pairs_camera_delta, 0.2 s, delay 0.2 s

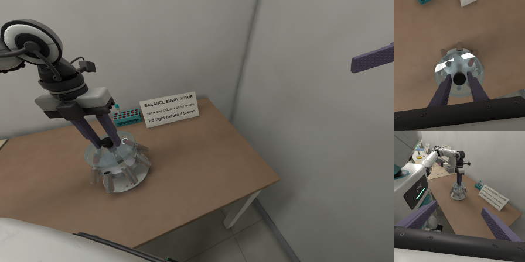R 249 -68 158, -86 22 47, 26 -60 76, 128. L -274 35 403, 0 72 69, 99 -10 10, 44. Base. Camera 474, 0 -73 -69

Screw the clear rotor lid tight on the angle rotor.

R: position x=+0 y=+0 z=+0 | L: position x=+0 y=+0 z=+0 rotation rx=+0.0 ry=-34.3 rz=-32.4 | base forward=+0 left=+0 turn_left=+0.0
